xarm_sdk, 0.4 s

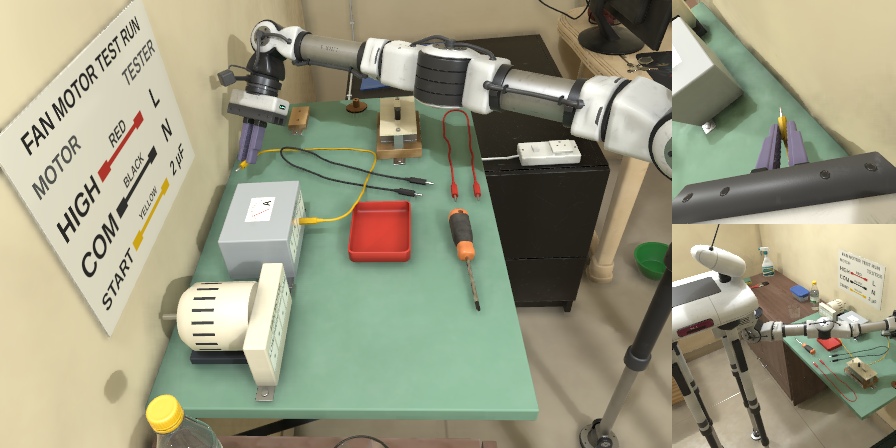R 921 -239 915, 26 57 -78, 90 -43 -1, 10. Base. Camera 573 607 1485, 17 -74 -65, -99 -13 -11
arm.set_servo_cartesian([921.0, -238.9, 914.6, -178.9, -38.5, 64.0])
arm.set_gripper_position(80)
base.move(0.0, 0.0, 0.0)

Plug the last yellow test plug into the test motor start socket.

arm.set_servo_cartesian([917.6, -236.2, 925.9, -178.9, -38.5, 63.2])
arm.set_gripper_position(3)
